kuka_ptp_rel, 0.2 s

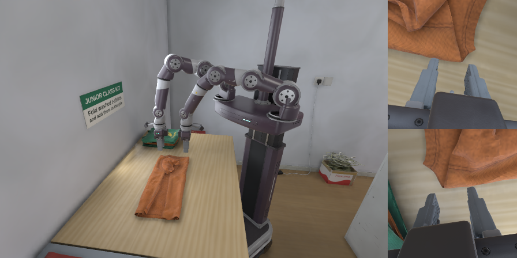R joints 19 64 2 101 10 12 -169, 437 -313 83, 1 4 -100, 64 76 4, 41. L joints -58 72 2 76 -5 31 22, 321 -210 82, 2 4 -100, -65 -76 -5, 38. Torso joints 841. Base. Camera 865 609 647, -54 -74 -40, -81 58 2

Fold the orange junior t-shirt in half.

R: PTP_REL {A1 0.30, A2 -5.40, A3 14.83, A4 -10.35, A5 2.43, A6 0.57, A7 -2.65}
L: PTP_REL {A1 -0.15, A2 7.32, A3 -11.12, A4 4.78, A5 -0.72, A6 -0.83, A7 0.82}
